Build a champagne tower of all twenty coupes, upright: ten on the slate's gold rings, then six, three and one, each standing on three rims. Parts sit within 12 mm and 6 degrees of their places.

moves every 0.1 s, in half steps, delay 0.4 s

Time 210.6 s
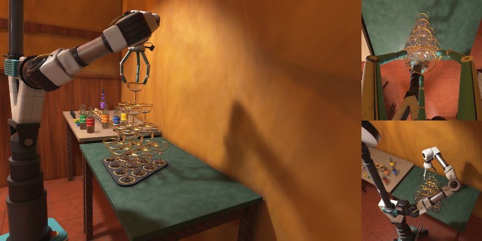C512 R442518553500600500502500400093t500447700i546526699m454526700e453471468

R521468374e486534399
R522488377e474528392
R518502391e467520397
R511510409e469520411
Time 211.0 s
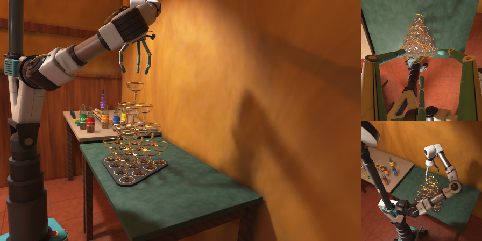C512 R444506541500600501502501400103t500442699i550529699m450529700e451471460

R508510435e476518434
R504508457e484516456
R500504477e490510474
Re496508486
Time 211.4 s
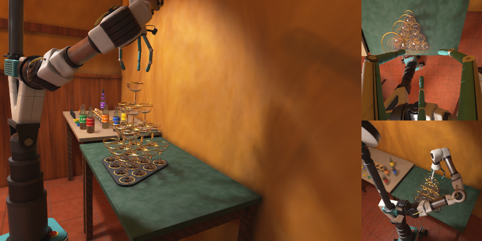C512 R448506522500600501502501400103t500442700i550529699m450529699e446474443

hold
hold
hold
hold
